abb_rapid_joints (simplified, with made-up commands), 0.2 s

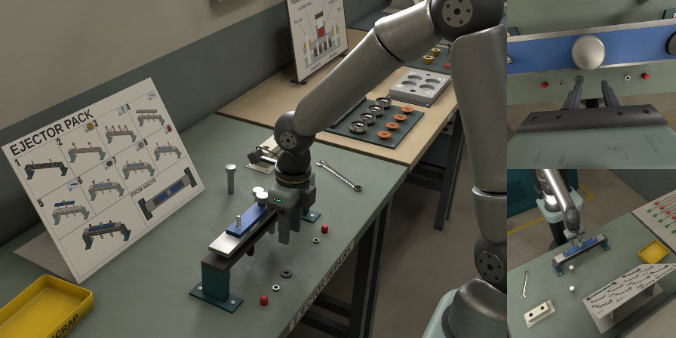R joints 29 21 27 123 -15 39 8, 448 -40 81, 0 0 -100, 0 -100 0, 38. Torso joints 516. Camera 10 841 795, 44 -74 -50, -86 -52 1
MoveAbsJ [28.6,20.6,26.6,123.2,-14.8,39.1,8.3], v10, fine, tool0;
g_MoveTo 37.8;
Set_torso [516.3];

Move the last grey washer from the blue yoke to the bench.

MoveAbsJ [34.1,18.3,26.9,119.7,-12.0,44.6,0.3], v300, fine, tool0;
